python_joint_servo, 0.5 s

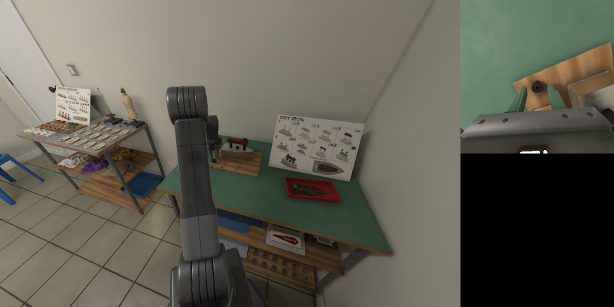R joints 7 46 68 0 65 -46, 632 -136 38, 0 0 -100, 62 -78 0, 42. Torso joints 346. Camera -84 -25 603, 77 -23 -60, -28 -96 0
arm.servo_j([0.123, 0.811, 1.193, 0.004, 1.136, -0.798])
arm.gripper.move(0.042)
torso.move(0.346)

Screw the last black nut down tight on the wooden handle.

arm.servo_j([0.122, 0.829, 1.205, 0.004, 1.106, -0.797])
